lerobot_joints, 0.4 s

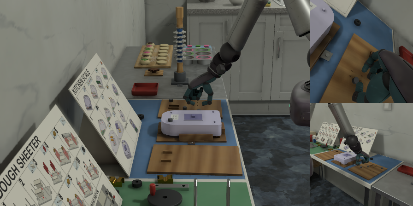R joints 2 31 -10 123 -60 -19 45, 497 -28 31, -1 0 -100, 99 16 -1, 13, tips 17 27 106, 17 67 108, 7 43 74, -10 40 66, -22 39 59. Torso joints 638. Base. Camera 60 1636 641, 33 -89 -33, -94 -34 -2
{"j1.pos": 2.2, "j2.pos": 31.2, "j3.pos": -9.9, "j4.pos": 123.2, "j5.pos": -59.8, "j6.pos": -18.8, "j7.pos": 45.4, "grip.pos": 14, "thumb_x.pos": 17.3, "thumb_y.pos": 27.1, "thumb_z.pos": 106.4, "index_x.pos": 17.3, "index_y.pos": 67.2, "index_z.pos": 107.7, "middle_x.pos": 6.5, "middle_y.pos": 43.3, "middle_z.pos": 74.4, "ring_x.pos": -9.8, "ring_y.pos": 40.2, "ring_z.pos": 65.8, "little_x.pos": -21.6, "little_y.pos": 38.8, "little_z.pos": 59.3, "t1.pos": 637.7, "forward.pos": 0.0, "left.pos": 0.0, "turn_left.pos": 0.0}

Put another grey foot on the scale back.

{"j1.pos": 0.3, "j2.pos": 33.6, "j3.pos": -12.4, "j4.pos": 123.1, "j5.pos": -55.6, "j6.pos": -21.1, "j7.pos": 41.7, "grip.pos": 14, "thumb_x.pos": 17.9, "thumb_y.pos": 27.6, "thumb_z.pos": 106.8, "index_x.pos": 17.3, "index_y.pos": 67.3, "index_z.pos": 107.7, "middle_x.pos": 6.5, "middle_y.pos": 43.3, "middle_z.pos": 73.7, "ring_x.pos": -9.9, "ring_y.pos": 40.2, "ring_z.pos": 65.4, "little_x.pos": -21.6, "little_y.pos": 39.1, "little_z.pos": 59.0, "t1.pos": 637.7, "forward.pos": 0.0, "left.pos": 0.0, "turn_left.pos": 0.0}
